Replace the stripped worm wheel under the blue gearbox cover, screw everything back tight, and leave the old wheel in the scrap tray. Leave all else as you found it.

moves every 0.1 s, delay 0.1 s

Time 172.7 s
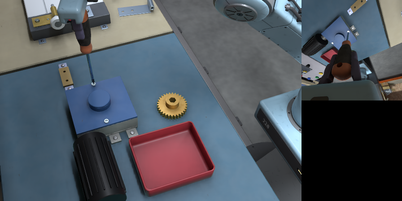C552 R466617391502600500507500600033e544581376

R497504500500478500500
R494503499500464499500
R492503498500453499500
R493503496500447500500
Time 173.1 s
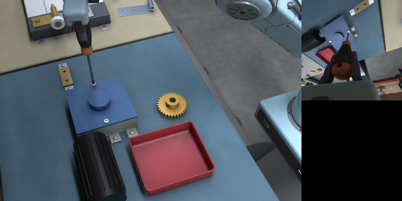C552 R465618391502600500481500598033e544581377

R493503495500445500500
R494503494500445499500
R495503493500443499500
R497503492500442500500
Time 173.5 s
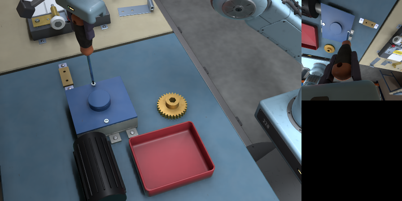C552 R463618389501600501416500555033e542583381

R499503492500443500500
R500503492500442499500
R502503492500443499500
R504503493500443500500
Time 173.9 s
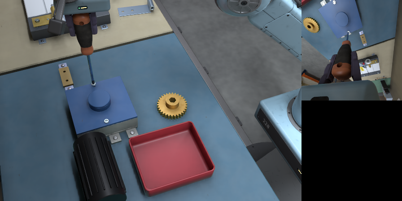C552 R462618386500600501404500473033e543581382

R506503494500442500500
R506503496500442499500
R506503497500443499500
R507503499500444499500
